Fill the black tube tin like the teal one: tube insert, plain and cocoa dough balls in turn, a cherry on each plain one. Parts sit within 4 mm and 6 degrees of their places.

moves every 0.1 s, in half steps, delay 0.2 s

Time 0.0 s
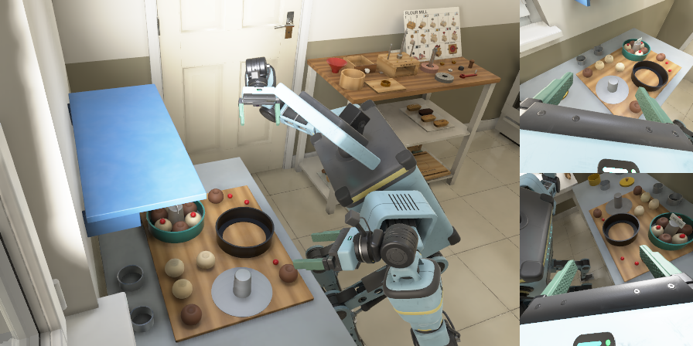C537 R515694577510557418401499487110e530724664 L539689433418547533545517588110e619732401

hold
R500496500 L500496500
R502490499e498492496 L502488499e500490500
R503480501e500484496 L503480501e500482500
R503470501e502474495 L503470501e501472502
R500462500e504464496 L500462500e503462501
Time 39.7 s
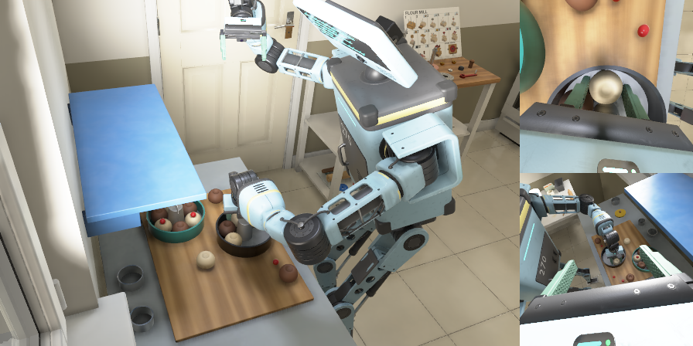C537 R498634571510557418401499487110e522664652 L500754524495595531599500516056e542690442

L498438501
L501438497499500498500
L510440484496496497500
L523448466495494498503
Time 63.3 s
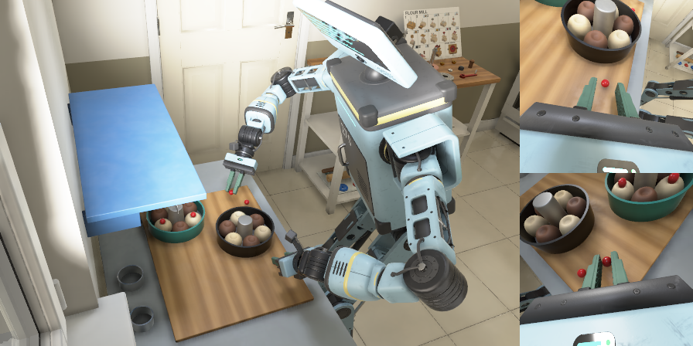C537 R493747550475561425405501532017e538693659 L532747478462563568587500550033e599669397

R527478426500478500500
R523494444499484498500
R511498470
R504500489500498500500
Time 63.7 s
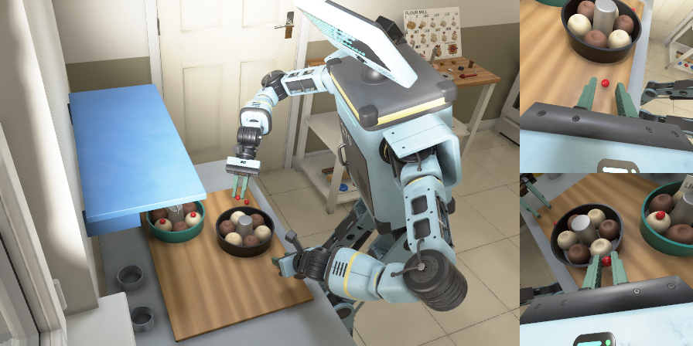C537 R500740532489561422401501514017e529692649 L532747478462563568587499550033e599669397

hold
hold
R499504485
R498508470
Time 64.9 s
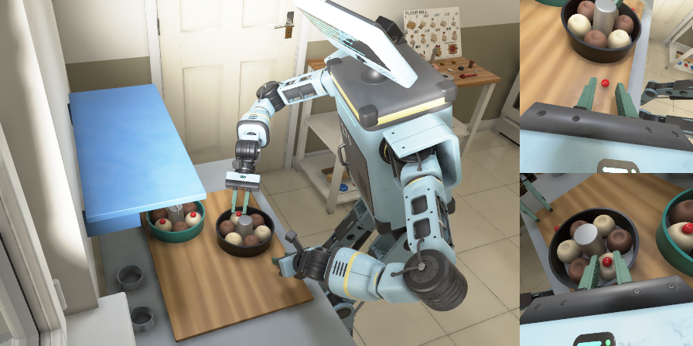C537 R501745521492561421401501511025e526698638 L532747478462563568587500550033e599669397

hold
R502476513
R504456530500498500503
R509466563e514462558
R517494592500498500505e532462580
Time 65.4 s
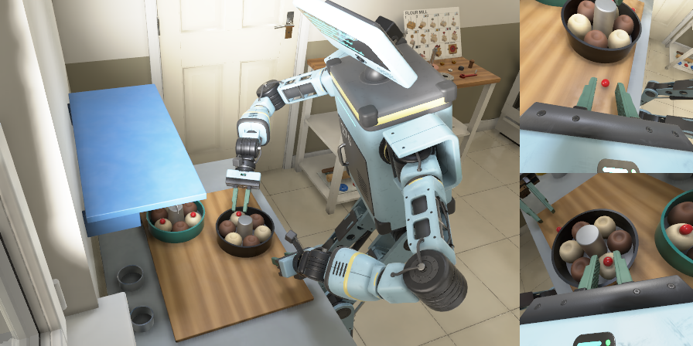C537 R501741522492561421401501511025e526697639 L532747478462563568587499550033e599669397

R523516607e548466586
R524530605502498499500
R519534587
R516536563
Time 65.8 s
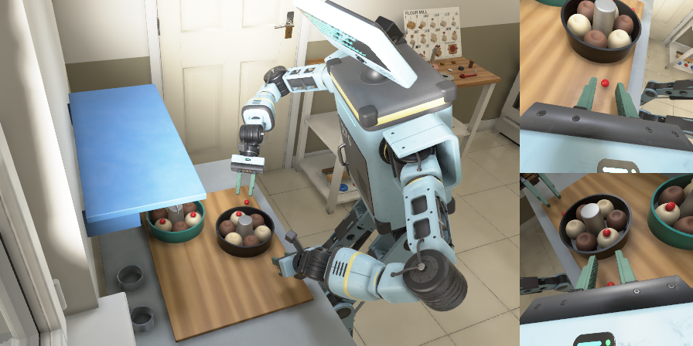C537 R505741542493561421400501510032e532690654 L532747478462563568587500550033e599669397

R508522534
R502508513
hold
hold
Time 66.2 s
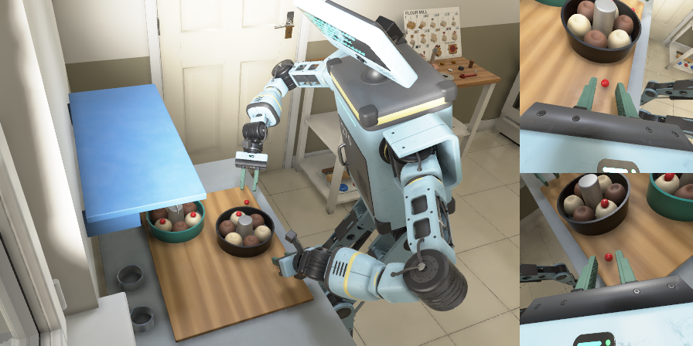C537 R507747553494562422400501509032e540687664 L532747478462563568587500550033e599669397

R499520485500500500497
R497540472501500502496
R497544472
R497534477502500499497
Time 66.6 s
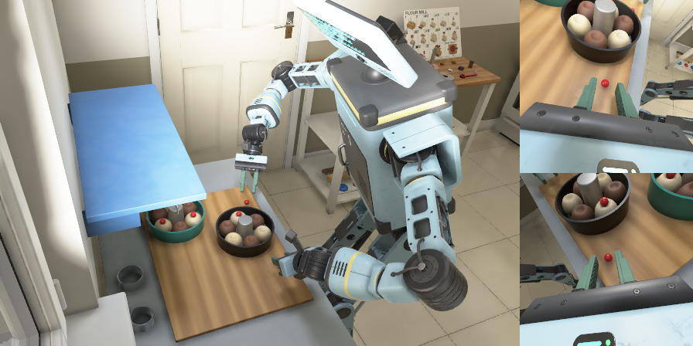C537 R507750551494562422400501509028e540688663 L532747478462563568587500550033e599669397

R500520487
R500508496500500500500
hold
R501500502500500500497
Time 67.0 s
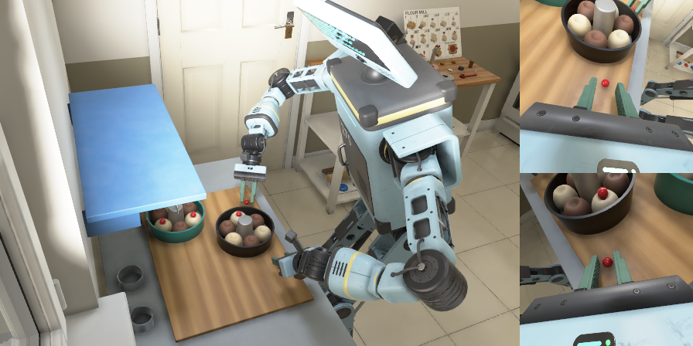C537 R507756547494562422400501509025e537693657 L532747478462563568587500550033e599669397

R501500502500500500496
R500500500500500500497
hold
R500500500500500500497
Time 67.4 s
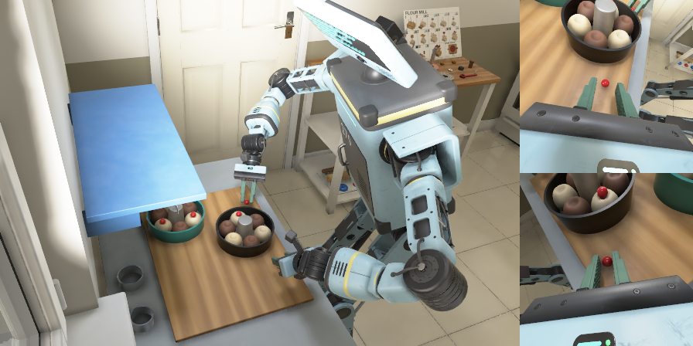C537 R507756547494562422400501509019e538693658 L532747478462563568587500550033e599669397

hold
hold
hold
R502474495
R505446484
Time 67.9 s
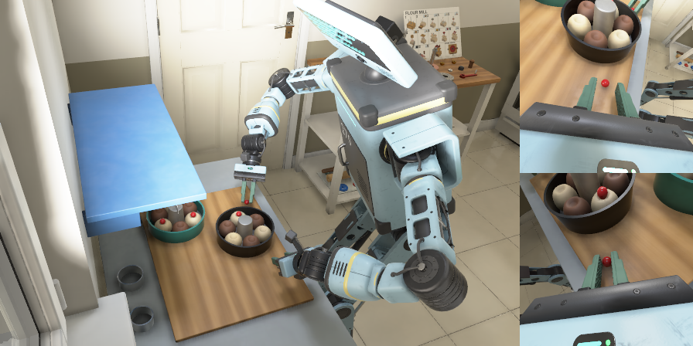C537 R507756547494562422400501509018e538693657 L532747478462563568587500550033e599669397

R515436459
R526442435500498500500e474506471
R531456419e469520453
R535466413500498500500
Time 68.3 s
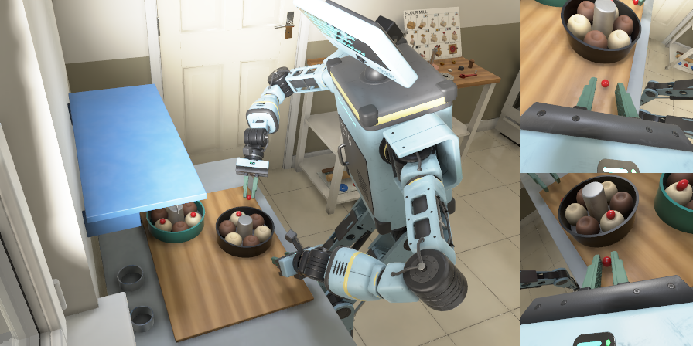C537 R509745541494562422400501509018e536692657 L532747478462563568587500550033e599669397

R537478410
R536488412
R531500424500498500500
R523506444
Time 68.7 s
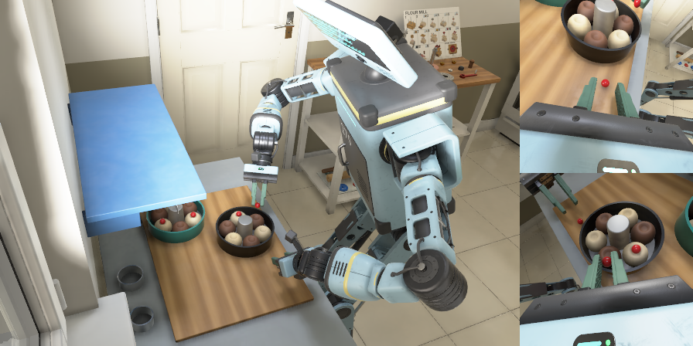C537 R517739523495562422400501507018e530698645 L532747478462563568587499550033e599669397

R512506471
R504502491
hold
hold
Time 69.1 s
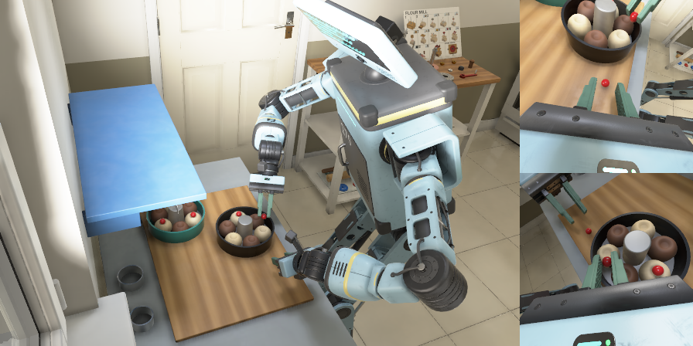C537 R521739513496562422400501507018e529705633 L532747478462563568587499550033e599669397

R499504485e493500486
R498508470e489506470
R497512463e494512465
R500518469e498514470
R500520482
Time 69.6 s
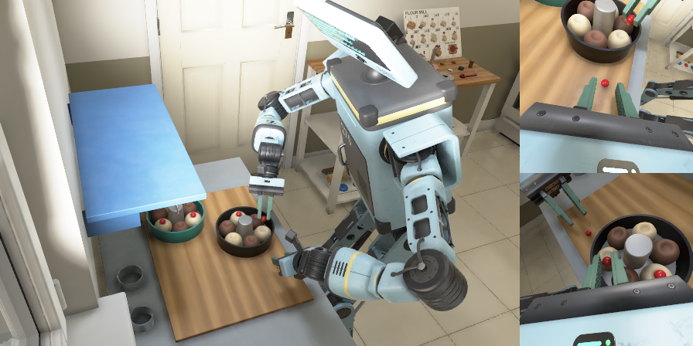C537 R521740510496562422400501506018e527706630 L532747478462563568587500550033e599669397

R501520493500500500508
R500510500
hold
hold
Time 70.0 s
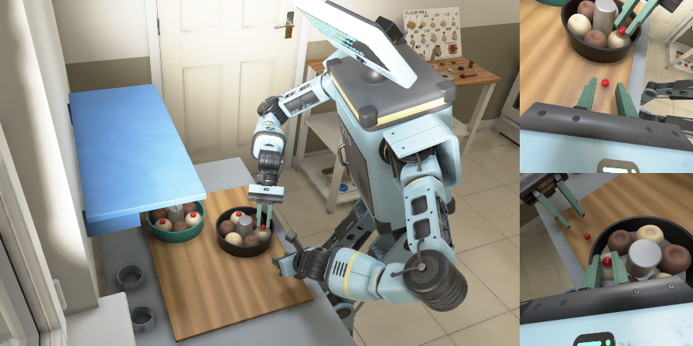C537 R520744505496562422400501506025e527708626 L532747478462563568587500550033e599669397

hold
hold
R500478504 L494520514500502500497
R499454512 L488538526500502500496
R494440519 L485542528
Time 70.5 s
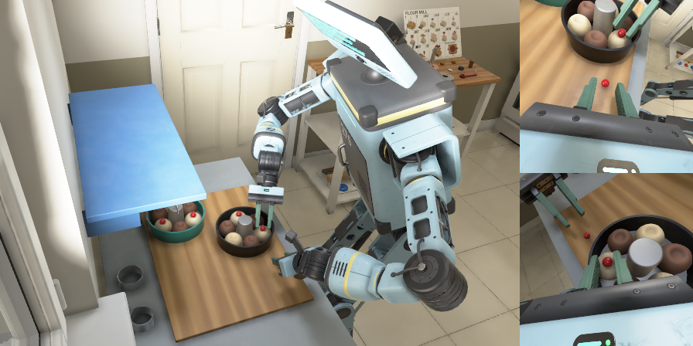C537 R520745505496562422400501506026e528708626 L532747478462563568587500550033e599669397

R491436527498502501516 L488534522500500500497
R481448550496504500500e498462553 L495520512
R471464575496504500526 L499506503498500501497
R465476590496504500500 L500500500
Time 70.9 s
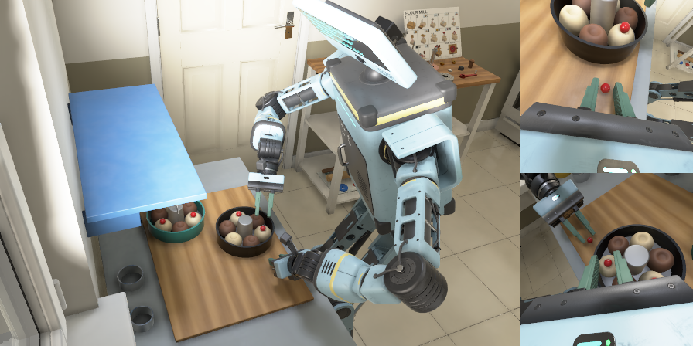C537 R519733509495562422400501507033e526704630 L529755483462563568587499549026e590674399

R466482591496506500515 L500500500500500500497
R464486592496506500500 L500500500
R466488589496504500500e534446577 L500500500500500500497
R471490575496504500500e529452562
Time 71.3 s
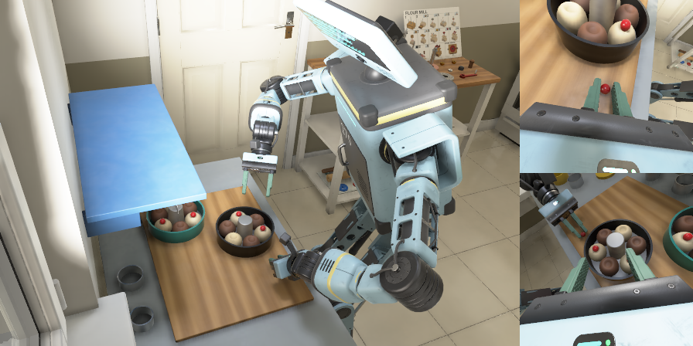C537 R512727527492559420401501511070e530695648 L529756484462563568587500549020e589674399

R477492556e524466544 L500500500500500500497
R487498531 L499500498
hold
hold
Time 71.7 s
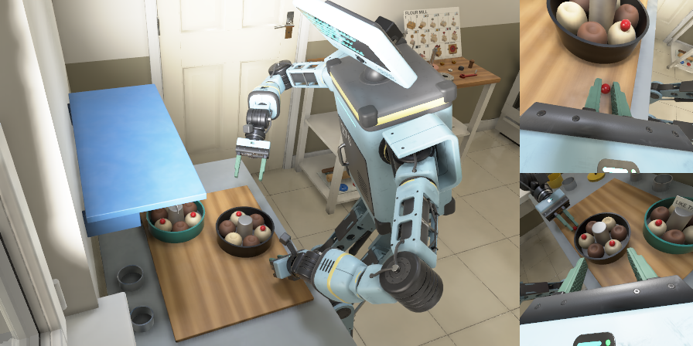C537 R506725543489557419401501514070e537685661 L529756484462563568587500549017e589674399

hold
hold
L496476502500504500500
L488452504499508498500
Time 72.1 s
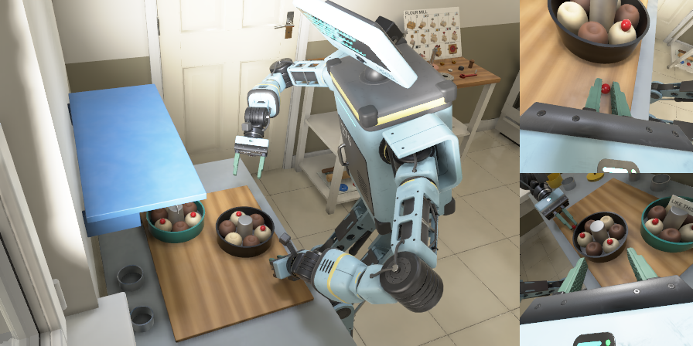C537 R506725545489557419401501514070e537684662 L529756483462563568587500549017e589674399

L468440507499514498500
L447442515500518500500
L430452522500520500500
L420464523500520500500
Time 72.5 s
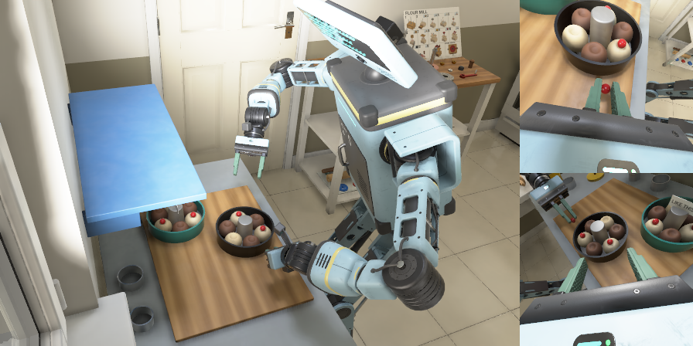C537 R506725545489557419401501514070e537684662 L524746485468564570591499542017e589672399

L415476523502520499500e426512531
L417486522500520500500
L429498520500516500500
L449506515500512500500
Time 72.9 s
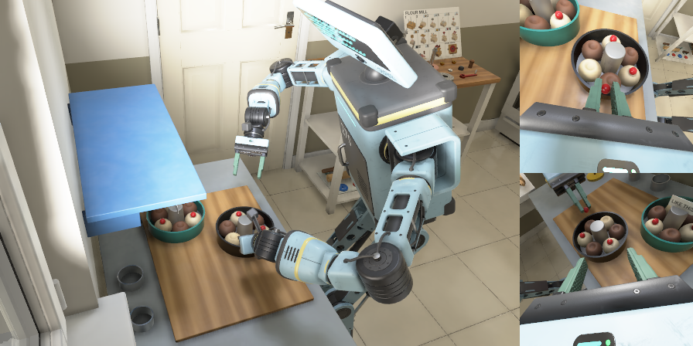C537 R506725545489557419401501514070e537684662 L507739490479563575596499528017e576673404

L474506506
L492500502
L500500500
hold
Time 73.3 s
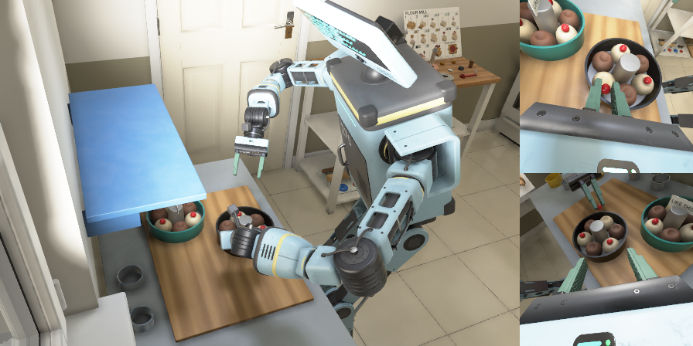C537 R506725545489557419401501514070e537684662 L498739492485563576598499520017e565677410

hold
hold
hold
L502502499
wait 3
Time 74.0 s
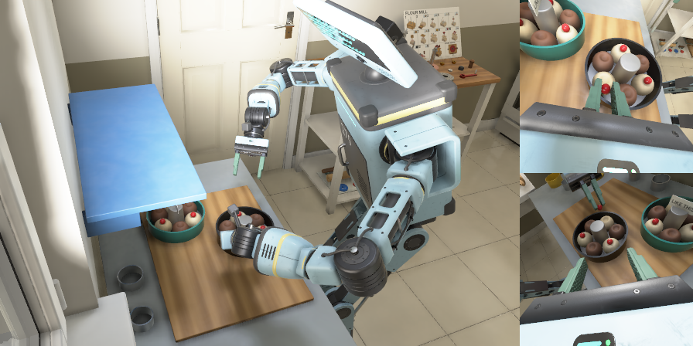C537 R506725545489557419401501514070e537684662 L498739492485563576598499521017e565677410

L496504515
L493508530
L491514536501500502500
L491518531
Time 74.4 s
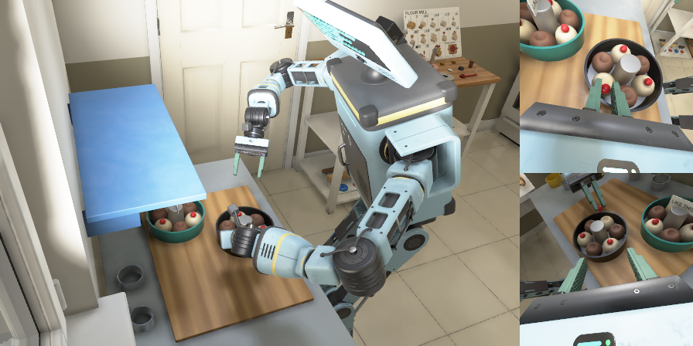C537 R506725545489557419401501514070e537684662 L498740494485563576598499521017e565677410

L497520520
L497518508500500500508
L500512500
L500504500
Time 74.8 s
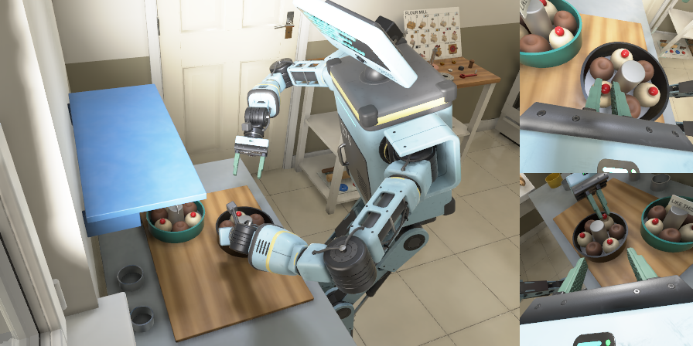C537 R506725545489557419401501514070e537684662 L496744500484563576598500521018e561680414

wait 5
L500498500
hold
hold
hold
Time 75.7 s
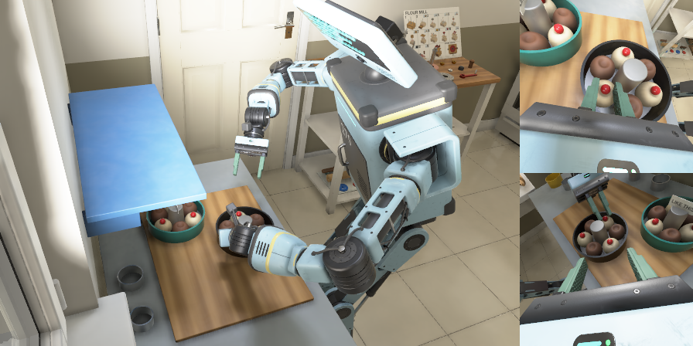C537 R506725545489557419401501514070e537684662 L496745500484563576598500520025e561681414

L501478493
L504456482500500500520
L509442460503500501500e529466469
L516440438505500502538e547470460
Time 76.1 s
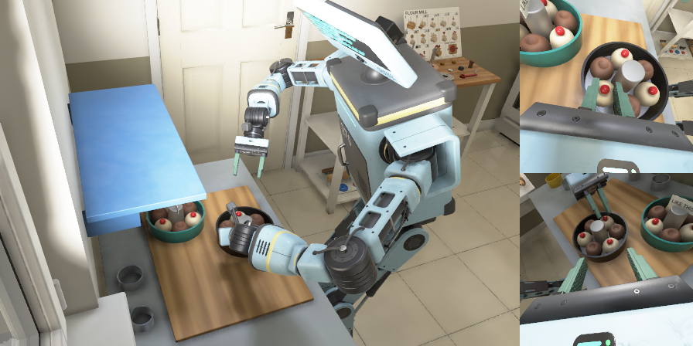C537 R506725545489557419401501514070e537684662 L496741499484563576598500521025e561680414

L518446421507498501500e560476459
L523456417507500501500e562482464
L519464427507500501500
L515476445
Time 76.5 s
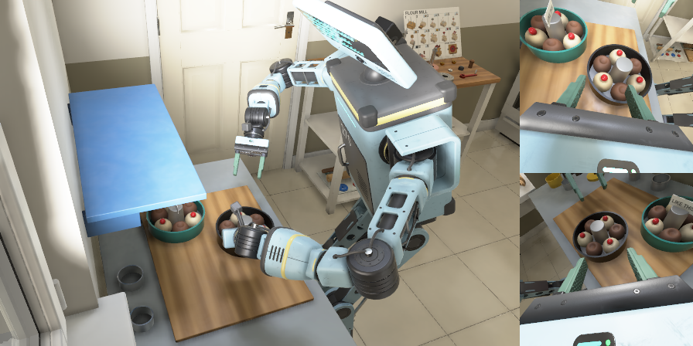C537 R506725545490557419401501514070e537685662 L500730485483560578598500522070e570673406

L508488471
hold
hold
hold
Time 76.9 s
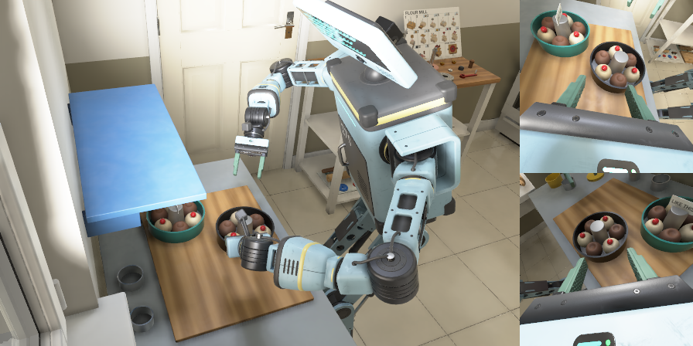C537 R506725545489557419401501514070e537684662 L503725475483558580598500521070e579671402

hold
hold
hold
hold
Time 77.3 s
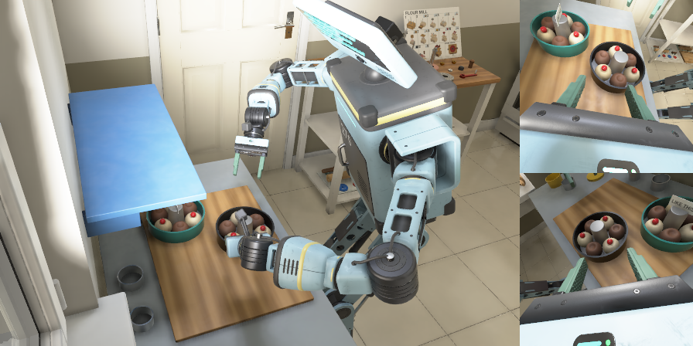C537 R506725545489557419401501514070e537684662 L503725475483558580598499521070e579671402

hold
hold
hold
hold
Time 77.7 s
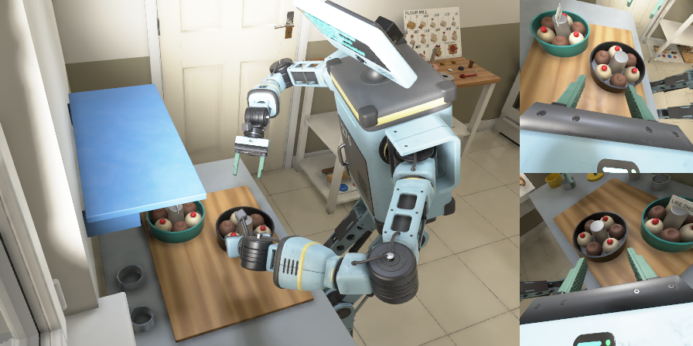C537 R506725545489557419401501514070e537684662 L502725475483558580598499521070e579671402

done
